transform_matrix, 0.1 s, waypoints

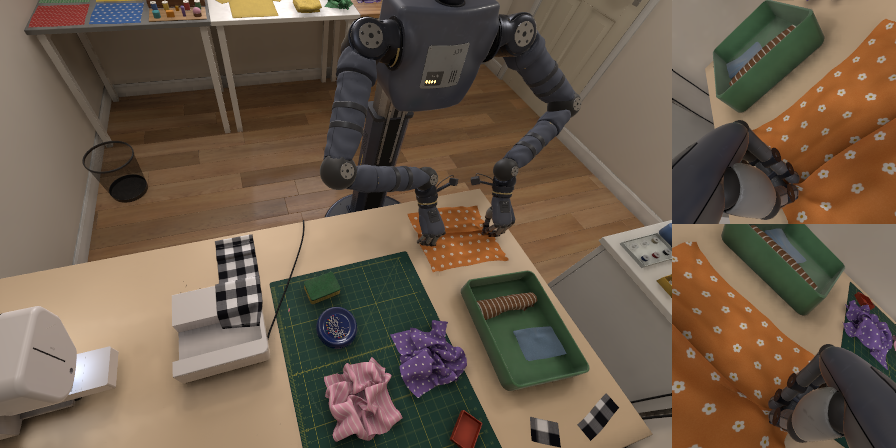R 397 -32 767, 0 2 -100, 100 7 0, 0, tips 15 38 125, 22 49 125, 4 50 125, -12 47 121, -28 49 109. L 415 184 766, 0 -2 -100, -99 17 0, 0, tips 14 -39 125, 22 -51 126, 4 -50 125, -13 -48 122, -28 -49 109. Base. Camera 874 -573 1677, -54 23 -81, 28 96 8
right matrix: -0.072 0.997 0.000 0.397 0.997 0.072 0.018 -0.032 0.018 0.001 -1.000 0.767; gripper: 0.000; thumb: 0.015 0.038 0.125; index: 0.022 0.049 0.125; middle: 0.004 0.050 0.125; ring: -0.012 0.047 0.121; little: -0.028 0.049 0.109
left matrix: -0.165 -0.986 -0.001 0.415 -0.986 0.165 -0.019 0.184 0.019 -0.002 -1.000 0.766; gripper: 0.000; thumb: 0.014 -0.039 0.125; index: 0.022 -0.051 0.126; middle: 0.004 -0.050 0.125; ring: -0.013 -0.048 0.122; little: -0.028 -0.049 0.109
base: 0.000 0.000 0.000

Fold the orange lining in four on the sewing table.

right matrix: -0.079 0.997 -0.004 0.398 0.997 0.079 0.020 -0.032 0.020 -0.002 -1.000 0.787; thumb: 0.018 0.064 0.115; index: 0.020 0.037 0.120; middle: 0.005 0.045 0.123
left matrix: -0.165 -0.986 -0.001 0.414 -0.986 0.165 -0.019 0.184 0.019 -0.002 -1.000 0.785; thumb: 0.017 -0.064 0.115; index: 0.020 -0.037 0.120; middle: 0.004 -0.044 0.123; ring: -0.013 -0.047 0.122; little: -0.028 -0.050 0.109
base: 0.000 0.000 0.001
